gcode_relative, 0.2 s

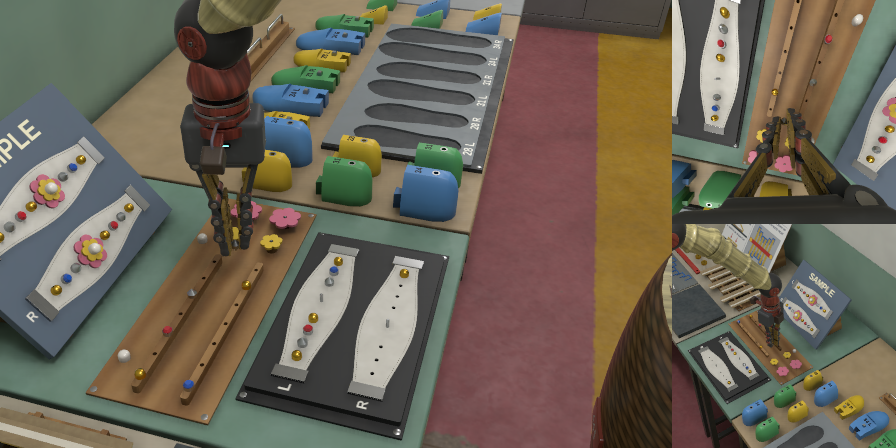R 660 -151 68, 1 0 -100, 96 26 1, 9. Camera 362 523 651, 19 -77 -62, -97 -23 0

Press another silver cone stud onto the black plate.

G91 G1 X-38.1 Y-1.4 Z0.3 A0.0 B0.0 C0.0 S0.0
